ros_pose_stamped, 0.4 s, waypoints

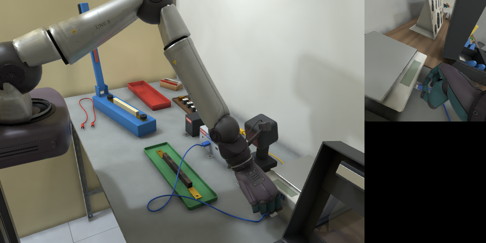R 585 -282 30, 33 8 -94, 4 -100 -7, 0, tips 17 40 107, 19 51 108, 6 44 70, -10 40 62, -21 39 56. Base. Camera 127 -727 583, 38 80 -46, 90 -43 0
pose: {position: {x: 0.5851, y: -0.2819, z: 0.0301}, orientation: {x: -0.985, y: -0.015, z: -0.166, w: 0.037}}
gripper: {position: 0.0000}
thumb: {thumb_x: 0.0173, thumb_y: 0.0400, thumb_z: 0.1065}
index: {index_x: 0.0192, index_y: 0.0513, index_z: 0.1078}
middle: {middle_x: 0.0063, middle_y: 0.0436, middle_z: 0.0701}
ring: {ring_x: -0.0100, ring_y: 0.0403, ring_z: 0.0623}
little: {little_x: -0.0212, little_y: 0.0390, little_z: 0.0564}
base: {forward: 0.0000, left: 0.0000, turn_left: 0.000}

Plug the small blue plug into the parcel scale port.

pose: {position: {x: 0.5830, y: -0.2823, z: 0.0312}, orientation: {x: -0.985, y: -0.015, z: -0.167, w: 0.038}}
thumb: {thumb_x: 0.0179, thumb_y: 0.0428, thumb_z: 0.1050}
index: {index_x: 0.0195, index_y: 0.0485, index_z: 0.1065}
middle: {middle_x: 0.0062, middle_y: 0.0435, middle_z: 0.0688}
ring: {ring_x: -0.0100, ring_y: 0.0413, ring_z: 0.0608}
little: {little_x: -0.0214, little_y: 0.0401, little_z: 0.0551}
base: {forward: 0.0000, left: -0.0001, turn_left: 0.000}
